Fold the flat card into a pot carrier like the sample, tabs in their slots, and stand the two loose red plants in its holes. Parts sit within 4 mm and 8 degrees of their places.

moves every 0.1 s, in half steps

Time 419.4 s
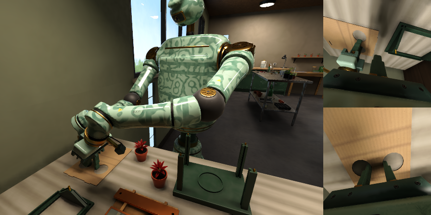C520 R427618377500600500593500462034e462561440 L437595350454587519462500407000e534535341

R507500516 L502586500
L502580502
L500550500
hold
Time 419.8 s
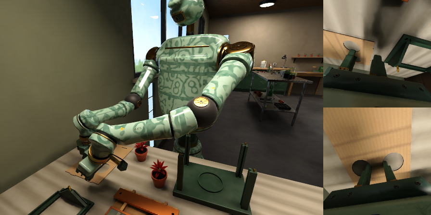C520 R428618378500600500593500462034e463563442 L437608351454587519462500407000e532542347

hold
L502498500
hold
hold
L501522504
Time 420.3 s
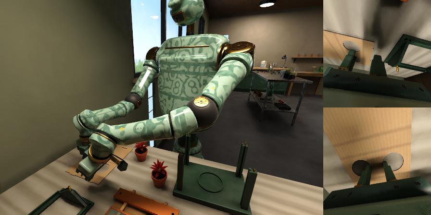C520 R428618378500600500593500462034e463563442 L437608350454587519462500407000e532542347

L501546506
L501548506
L502534502
L502522500
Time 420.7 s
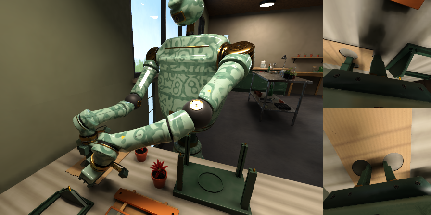C520 R428618378500600500593500462034e463563442 L437617351454587519462500407000e530545352

L500514500
L500510502
hold
hold
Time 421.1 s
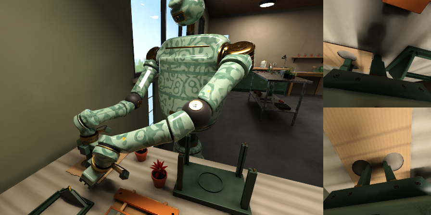C520 R428618378500600500593500462034e463563441 L438618351453586519463500407000e530546352

L500502502
R498500498 L500496502
R500500498 L500492502
hold
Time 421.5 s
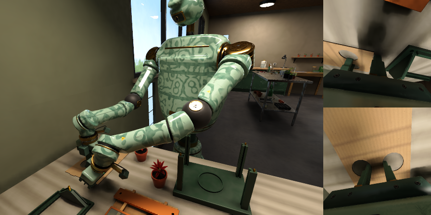C520 R428618378500600500593500462034e463563441 L437618351454587519463500407000e530546352

R502490500 L502494502
R500482500
R500480500 L503498507
R500484502 L506500513
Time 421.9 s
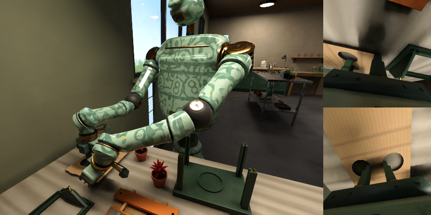C520 R428616377500600500593500462034e463563441 L438617352454587518463500407000e531546351

L509500518e510498490
R500496498 L508500520e510498490
R499496496498504502500 L507500518502502500500
hold
